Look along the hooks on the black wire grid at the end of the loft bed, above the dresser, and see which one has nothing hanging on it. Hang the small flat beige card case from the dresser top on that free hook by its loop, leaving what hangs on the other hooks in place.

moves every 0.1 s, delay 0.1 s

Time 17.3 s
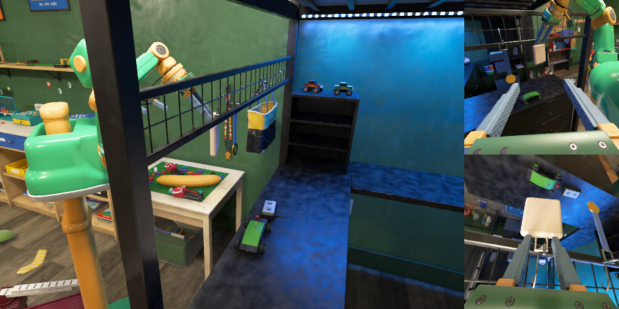C522 R486557459564577498505498600040e425536422 L426565525565510425425497434080e382608580

R474500501500500500524
R462500502
R453501502500500500519
R449501502
R460501501
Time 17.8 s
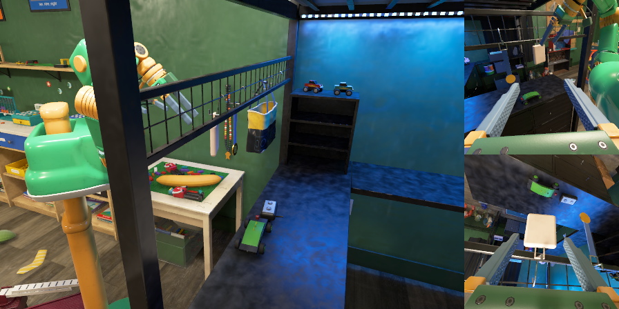C522 R470557459565576499504498600080e418537419 L426565525565510425425497434080e382608580

R479501501
hold
hold
hold
hold
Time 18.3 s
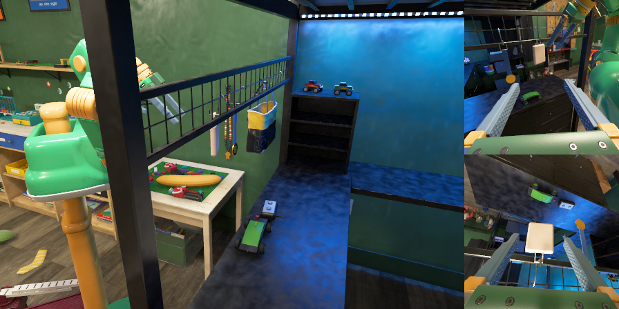C522 R462557460564577499504498600080e414537418 L426565525565510425425497434080e382608580

hold
hold
hold
hold
hold
